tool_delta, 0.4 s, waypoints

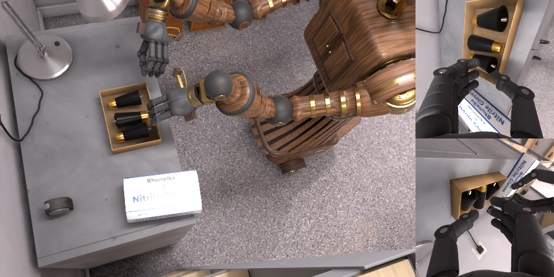R -39 1002 570, -13 58 -80, 56 -63 -54, 20, tips 0 -20 145, 23 18 147, 0 18 147, -23 18 147. L 0 1005 426, -62 78 -6, 73 61 31, 19, tips 0 19 145, 23 -18 146, 0 -18 146, -23 -18 146. Camera 2020, 13 93 33, 99 -14 0

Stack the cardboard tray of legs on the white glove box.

R459462529500500499501t500500500i500500500m500500500r500500500 L521521522500500500499t500500500i500500501m500500501r500500501
